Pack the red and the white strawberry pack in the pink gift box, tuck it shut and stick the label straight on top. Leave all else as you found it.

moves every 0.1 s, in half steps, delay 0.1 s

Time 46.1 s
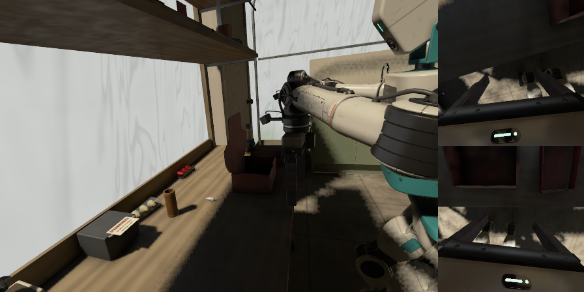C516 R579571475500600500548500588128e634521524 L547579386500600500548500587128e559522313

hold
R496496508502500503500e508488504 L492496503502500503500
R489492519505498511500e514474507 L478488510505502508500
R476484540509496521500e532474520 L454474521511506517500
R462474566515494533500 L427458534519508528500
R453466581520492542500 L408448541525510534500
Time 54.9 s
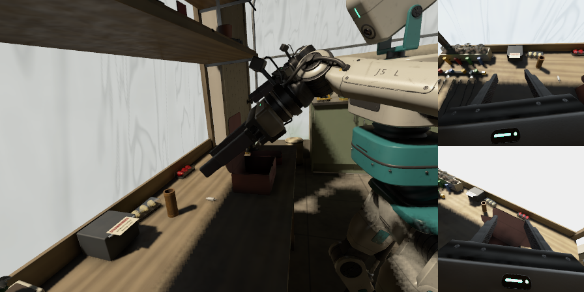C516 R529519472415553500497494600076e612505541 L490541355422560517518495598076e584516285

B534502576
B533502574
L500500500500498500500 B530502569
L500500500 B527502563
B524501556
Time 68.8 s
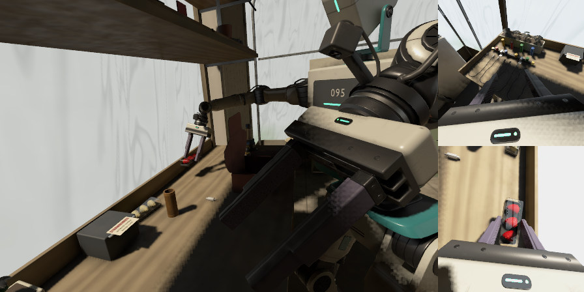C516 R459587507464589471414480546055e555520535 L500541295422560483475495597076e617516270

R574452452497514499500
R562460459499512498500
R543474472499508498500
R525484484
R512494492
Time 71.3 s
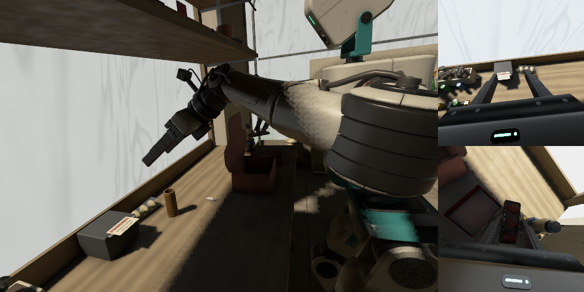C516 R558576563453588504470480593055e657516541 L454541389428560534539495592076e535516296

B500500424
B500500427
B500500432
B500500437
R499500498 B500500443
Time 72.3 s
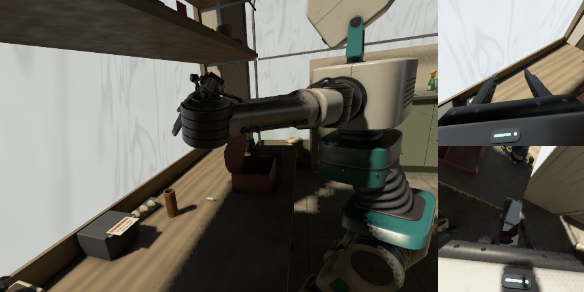C516 R629576573459588523513480597055e712516507 L461541460449560562574495567076e492516345

R497500499 B500500490
L499500498
hold
hold
hold
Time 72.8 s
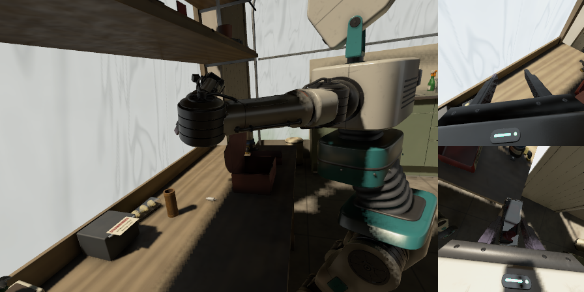C516 R634576573460588525516480597055e716516504 L463541465451560563577495564076e490516349

L490510492501492497500
L476524482500480493500
L459540470500466486500
L448552460502454482500
L444558455501446480500
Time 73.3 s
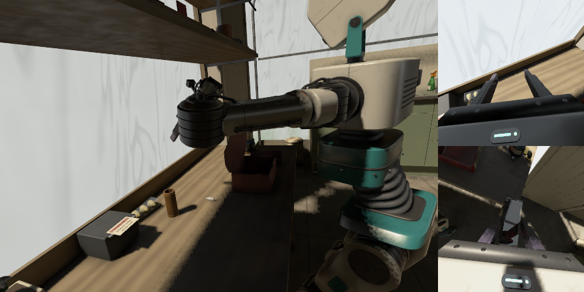C516 R634576573460588525516480597055e716516504 L456548460445564554563489577076e490516350

L446556454501444480500
L450554454501446480500
L452552452501446480500
L453552454503446479500
L454552456503446479500e490502533
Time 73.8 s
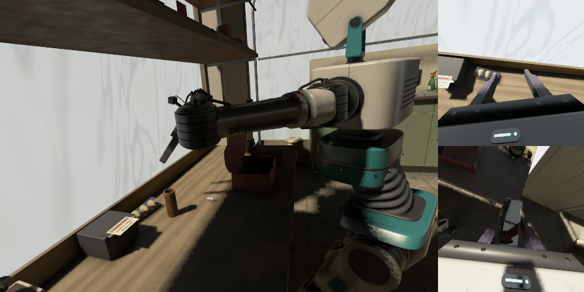C516 R634576573460588525516480597055e716516504 L442563448438575524513480597076e488519356

L457552456500446478500e490498535
L460548457501446480500e492508536
L463548458501446480500e492510539
L464548459501446480500
L465544461502446482500
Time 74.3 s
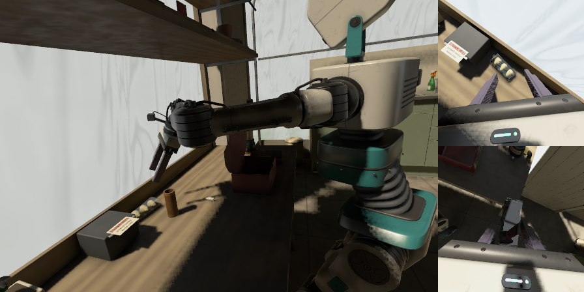C516 R634576573460588525516480597055e716516504 L431577435450587495458481589076e485521366

L467544464504446481500
L472540468504446481500
L477536472502450482500
L485528481501462487500
L490516488502476492500
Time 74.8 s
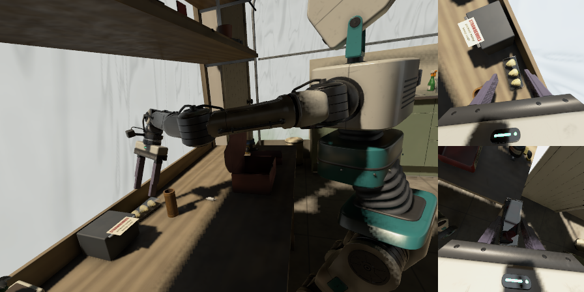C516 R634576573460588525516480597055e716516504 L423588427475594478418491557076e484524379

L494506494501488497500
hold
hold
L499500498
L499500498500500500500
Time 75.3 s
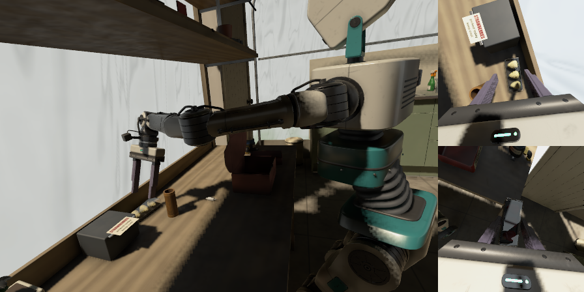C516 R634576573460588525516480597055e716516504 L422590426479595477414493550076e485525384

hold
L498504501
L496514501
L494524502500502500500
L492532503
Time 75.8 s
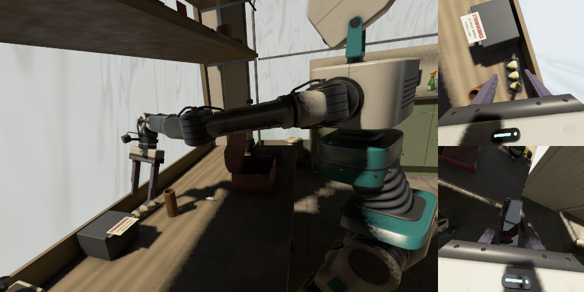C516 R634576573460588525516480597055e716516504 L422592426479595477414493550076e485525384

L492532503500502500497
L492528503
L494518502
L498508501
hold
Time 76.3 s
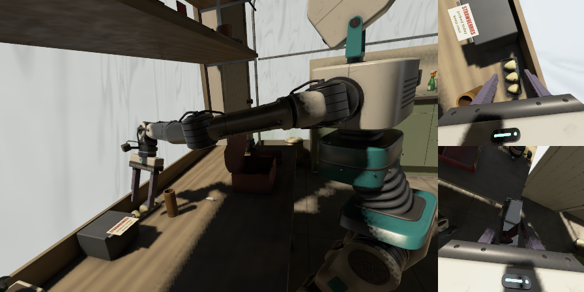C516 R634576573460588525516480597055e716516504 L420599426479595477414493551073e485528387

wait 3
L500502500
L500506500
L500510500
L498512501
L498512501500500500497
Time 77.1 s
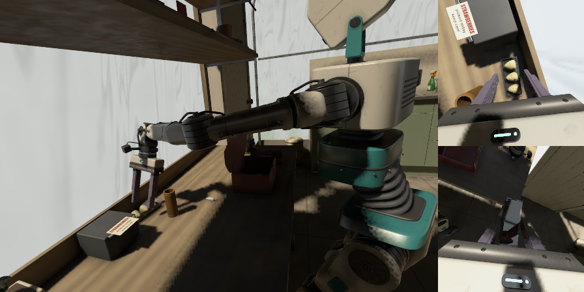C516 R634576573460588525516480597055e716516504 L420600427478595477414493551073e485529387

L500512500
L500512500
L500512500
L498510501
L498510501500500500497
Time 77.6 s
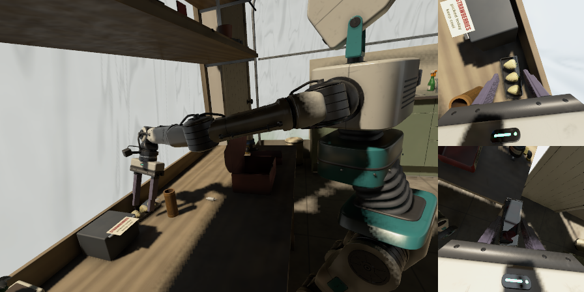C516 R634576573460588525516480597055e716516504 L420603427479595477414493551070e486531388

L500510500
L500512500
L498512501
L498510501
L500504500
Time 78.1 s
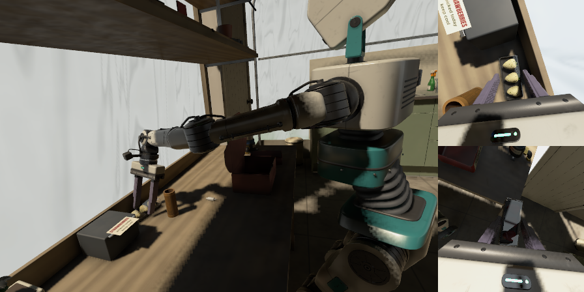C516 R634576573460588525516480597055e716516504 L419606427479595477414493551067e486532390

L500500500500500500497
hold
L500500500
hold
hold
L500500500500500500497
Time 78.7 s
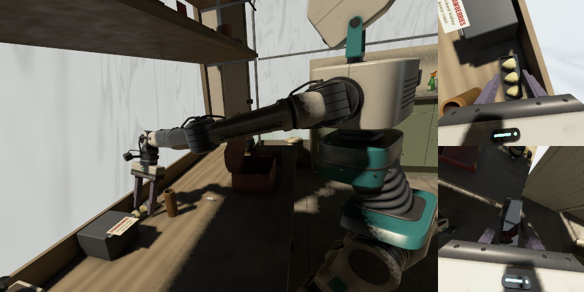C516 R634576573460588525516480597055e716516504 L419607427479595477414493551064e486532390

hold
L500500500500500500497
hold
L500500500500500500497
hold
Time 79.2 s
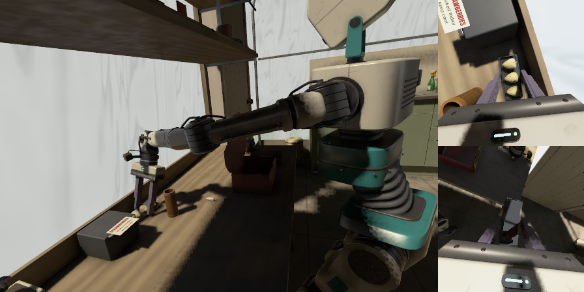C516 R634576573460588525516480597055e716516504 L419607427479595477414493551058e486532390

L500500500500500500497
hold
hold
L500500500500500500497
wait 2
L500484500e498488497
L500464500e496476491
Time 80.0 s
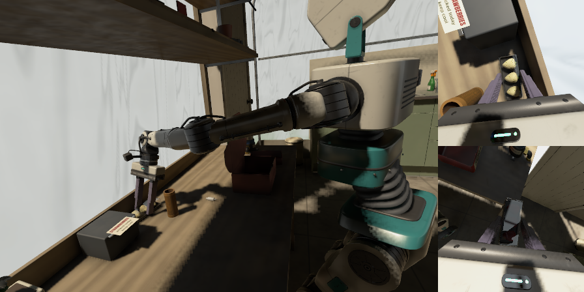C516 R634576573460588525516480597055e716516504 L419607427479595477414493551052e486532390

L503440501
L508424502503502501500
L528416506505510504500
L550414510507518507500
L567416511511522510500
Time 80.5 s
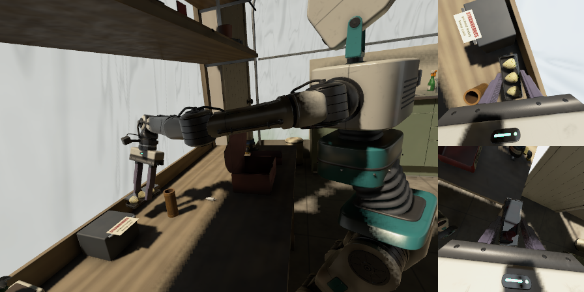C516 R634576573460588525516480597055e716516504 L422590428476595479416491554052e484525382

L579422511512528511500
L585430506509530511500
L588440502508530512500
L574458499504524509500e510484450
L549474499502516503500
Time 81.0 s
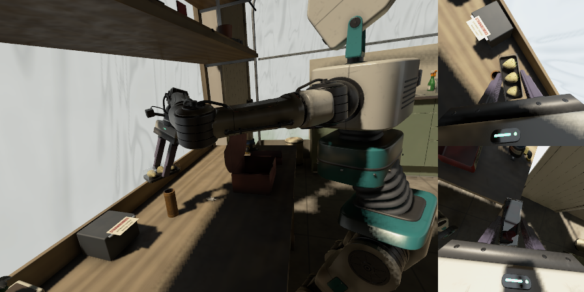C516 R634576573460588525516480597055e716516504 L443570430462592497435476572052e487520360

L526488500500510500500
L509496499500504500500
hold
hold
hold
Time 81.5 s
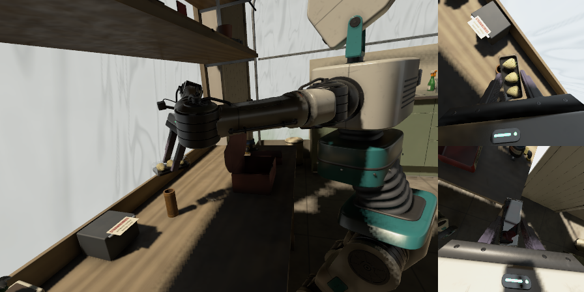C516 R634576573460588525516480597055e716516504 L450566429459591501442473577052e488518356

B498500505
B494500516
B489500531
R499498498 L499500496 B484499545
R497498499 B480499556
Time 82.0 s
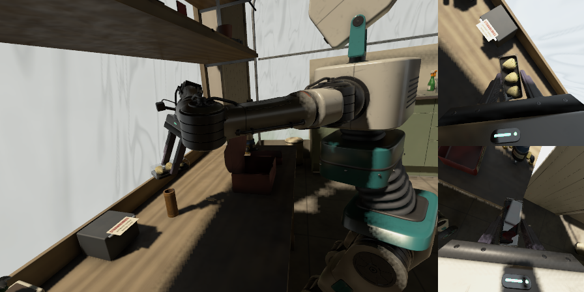C516 R628576572459588523511480597055e713516507 L451566420459591499438474574052e492518348

B477499564
R499500498 B475499569
R499500498 L501500497 B474498571
B474498570
B476498565
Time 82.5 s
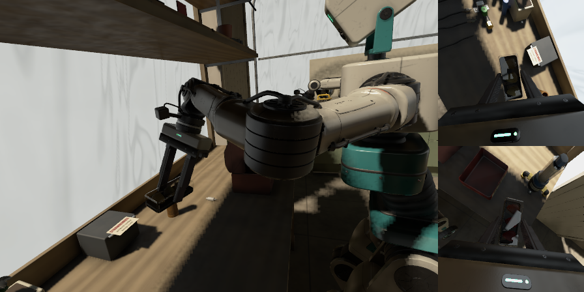C516 R600576563455588513490480598055e695516520 L461566375461591490424473559052e521518311

B479499558
B483499547
R501500502 L499500503 B488500535
B493500521
R501500502 L498500504
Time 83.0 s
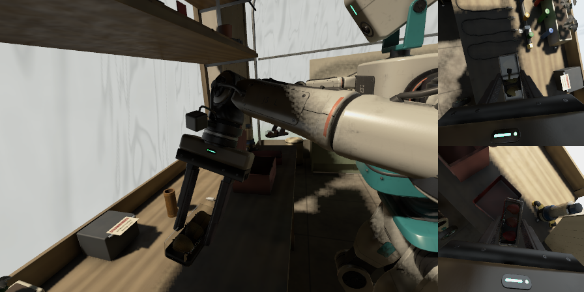C516 R575576547454588503468480593055e679516526 L482566333464591482412473540052e551518286

R501500502
R501500502
hold
hold
hold
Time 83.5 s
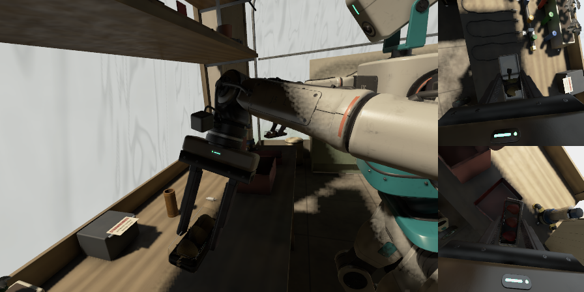C516 R574576546453588502467480592055e678516526 L483566331464591481412474539052e552518285

R493502490500506500500
R484502475499514498500
R470502450499524498500
R457500430497532499500
R450496416497534499500
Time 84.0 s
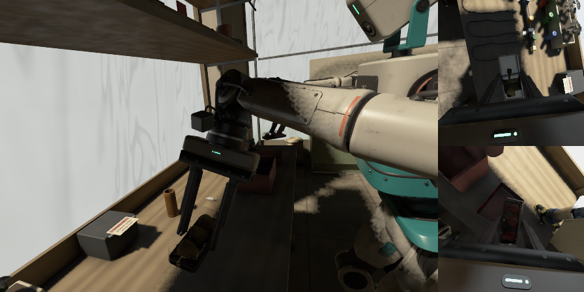C516 R569576538455589508479481596055e675516527 L483566331464591481412474539052e552518285

R449494407498534497500
R449494404499532498500
R448492405497530499500
R448494405498526501500e373514504
R446498404500524500500e364510493
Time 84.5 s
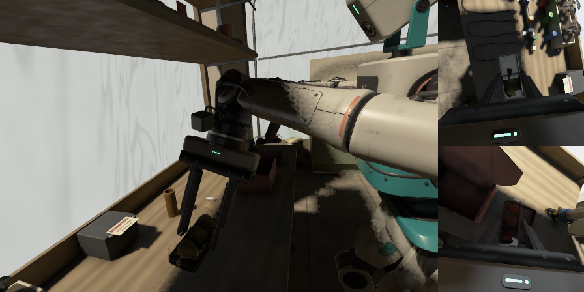C516 R554574513460590520509482598055e652521533 L483566331464591481412474539052e552518285

R445502405500524500500e361510481
R446506406500524500500e360510465
R447510412501520502500
R451512422501518502500
R466512444500512500500
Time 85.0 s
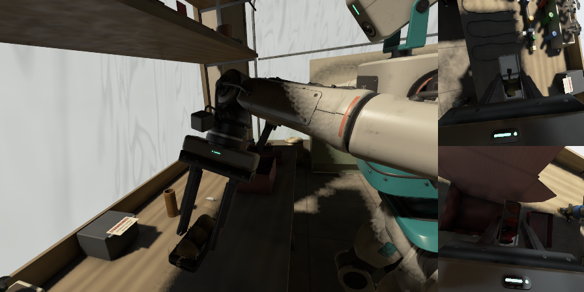C516 R540576488465589529529481594055e615524526 L483566331464591481412473539052e552518285

R480508465500506500500
R490502485
R497500495499502503500
hold
hold
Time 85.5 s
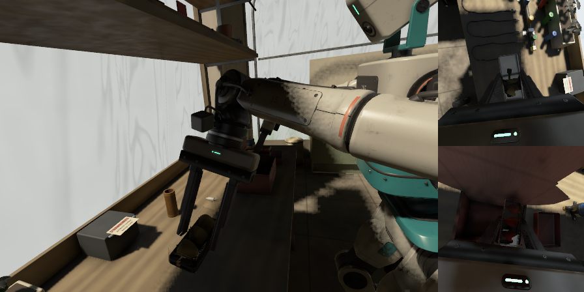C516 R535577481467589531535481592055e603526520 L483566331464591481412474539052e552518285

R497516499
R492534498499500498500
R490552499
R493564500500502500500
R496568501e501528494
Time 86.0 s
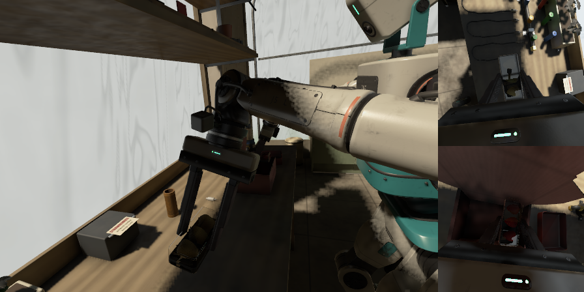C516 R534586481467589531535481592055e603529519 L483566331464591481412474539052e552518285

R496568501e501524494
R497560499e502522496
R500550500
R498536501
R498526501500500500513
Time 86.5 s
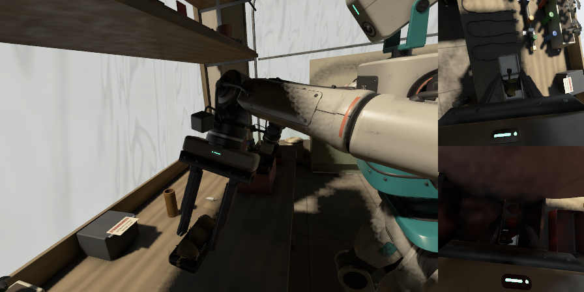C516 R533603481467589532536481591055e603536518 L483566331464591481412474539052e552518285

R500512500
R502504499
R500500500
hold
hold
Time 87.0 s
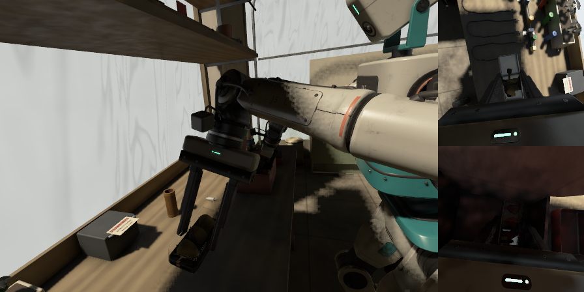C516 R533605481467589532536481591068e603538517 L483566331464591481412473539052e552518285

R500496500 L501500502
R502482499 L505502516500504500500
R502466499 L510504534500510500500
R502444499 L517506563500518500500
R503422501 L528510590501524497500
R504406499e494454506 L534512607501530497500
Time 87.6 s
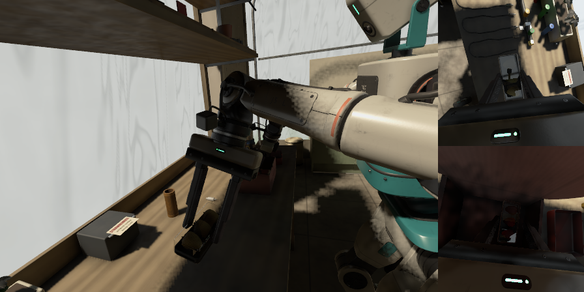C516 R533597481467589532536481591068e603535518 L485567339463591483415473545052e550519287

R509402503500494500497e507452514 L536510613499532498500
R535424525495476503500e570464548 L537508615499532498500
R564452547487456506500e640474571 L538508616499532498500
R579466556486448507500 L541504617499534498500
R578472549487448509500 L541504617499534498500e462500573
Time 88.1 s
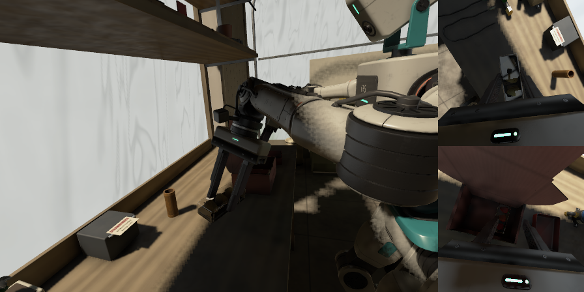C516 R541576486460589521519486597067e618525527 L495570369461592494431476568052e539520301

R556478535490460507497 L540506615497536499500
R535484525493474504500 L537506615497536499500
R518494512497488502497e539492498 L537508615497538499500e475496586
Re512502500 L537506615496538501500e483492590
R501500502500500500497 L538506616494540499500e485494594
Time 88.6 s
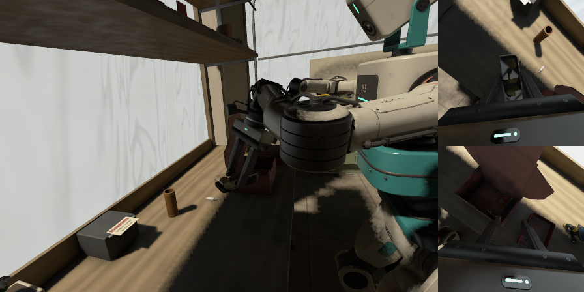C516 R554571495451587499488494599059e652520533 L506572401462592504458479588052e529520324

L538508616494540499500
R498500501500500500497 L538508613494542499500
L538510613494544499500
R500500500500500500497 L537514615493544500500
L536516613492544498500e518496593
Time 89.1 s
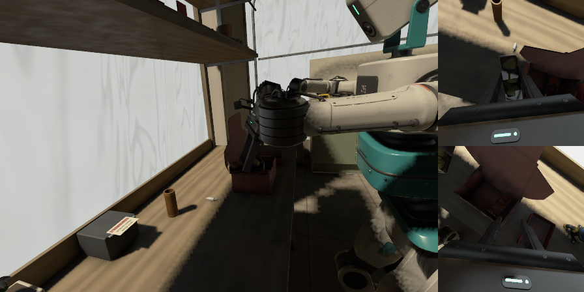C516 R554571495451587499488494599053e652520533 L516574433466593512496485599052e528520351

R500500500500500500497 L532516608492544498500
L529514598494540499500
R500500500500500500497 L521512572496530501500
R500500500 L511508543497520499500
R500500500500500500497 L503502519
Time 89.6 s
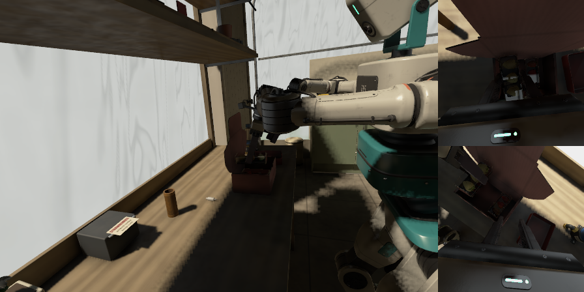C516 R554571495451587499488494599044e652520533 L525578459473595516530493595052e534520375

L501500504
hold
L499500498501500502500
hold
hold
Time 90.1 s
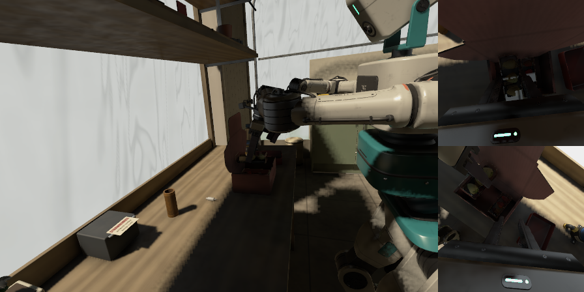C516 R554571495451587499488494599041e652520533 L525578463473595517536493593052e535520376

L502516499
L503534498499498498500
L502552499
L501564502e503528501
L498570501e503532498
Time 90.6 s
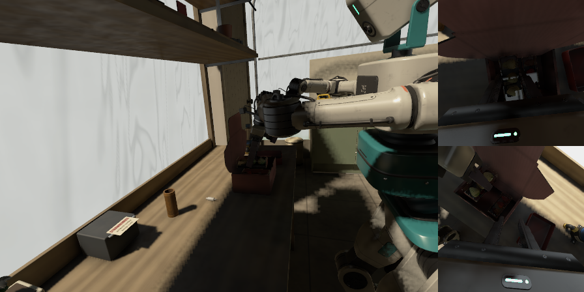C516 R555571495451587499488494599041e652520533 L526585462474595517535493593052e536524376

L496568501e504532499
L498558501
L498548501
L500536500
L500526500500500500516
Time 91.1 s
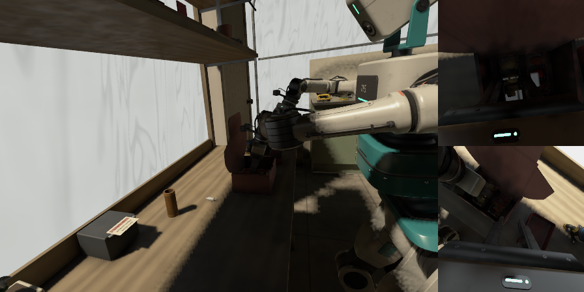C516 R554571495451587499488494599041e652520533 L525602463474595517535493593052e537532377

L500512500
hold
hold
L500498500
R500506512499494506500 L500486500
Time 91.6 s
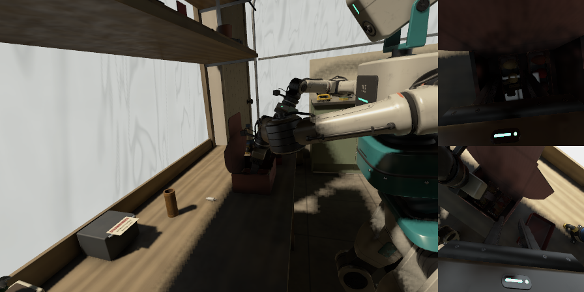C516 R555571495451587499488494599041e652520533 L525606463474595517535493593068e537534377

R502510525494484513500 L500468500
R504514538489474519500 L503450501
R503514548488464525500 L504438499
R497506550490462528500 L502428496500502500500e492458498
R491498549493462529500 L501422494e491454494
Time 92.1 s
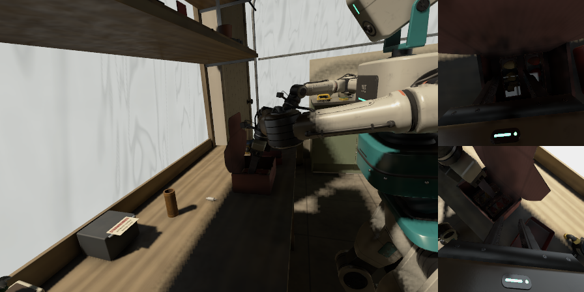C516 R555574502442580483470498595041e668518530 L526596463474595517535493593068e536529376

R486494548495458525500 L495426482500510500497e487462480
R479488548495454522500 L486444449497528502500e474474443
R466478544497450521500 L477462424495542503500e467480409
R455470537499448513500 L473478419495548503500e470486400
R450466533502450506500 L473484427495548503497e480494408
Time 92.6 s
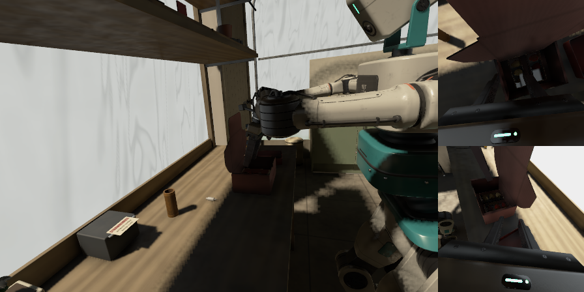C516 R550571516439564453435493576041e664520531 L523578452475595521553495585065e530520364

R449470524503456498500 L474490438494542502500
R449474514505464490500 L477492450496538501497
R449478507506470487500 L480494458496536501500
R454480504504476488500 L474492457494542502497
R465486501504480488500 L468490454494550502500
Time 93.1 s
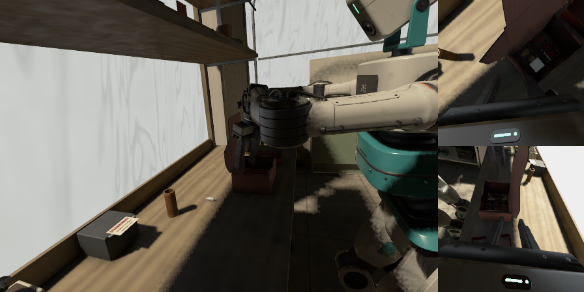C516 R536563522463566434411495545041e627523530 L516575437483595526582499557059e527519344

R478492500503488491500 L464488459494554502497
L462488468494556502500
L462490479496556501497
L460490490494556499500
L457490504494556499497
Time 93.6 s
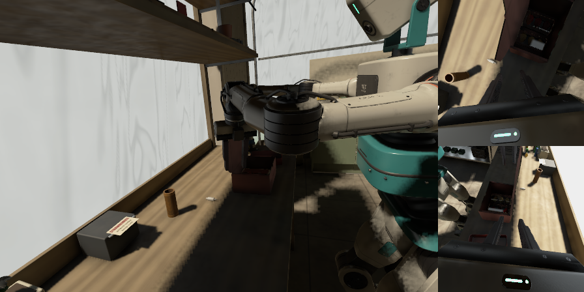C516 R531561521474568432406500535041e610520524 L507572427496596527599502510050e527519337

L458490516496556498500
L467494519497544499497
L477496515498530501500
L487496509498516501497
L493498504
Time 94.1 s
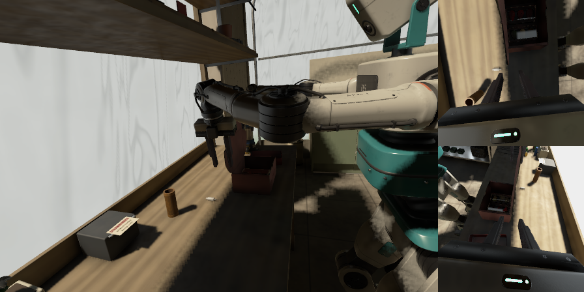C516 R531561522474569432407500536041e610520524 L497570430509597523594499467044e528517350

L498500501501500502500
L500500500501500502500
R499500498500500500495 L500500500500500500494
R497506492 L502500506500500500500
R495516484500500500494 L507500517501500502494
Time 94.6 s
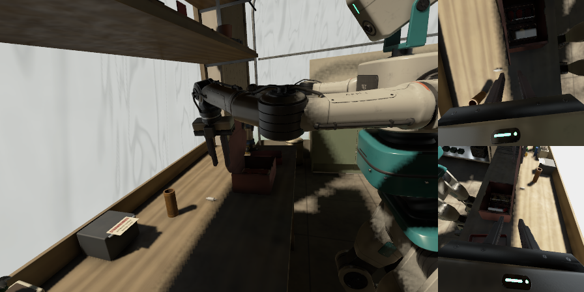C516 R531561522474569432407500536041e610520524 L496570430509597523593499464035e528517351

R492524477 L511500528
R487530470498500501500 L514502536500500500496e506492527
R486532468498500501494e509512503 L514500539
R488532467e505508504 L515498541501500502497
R489526472500500500494e504512499 L514498536501500502500
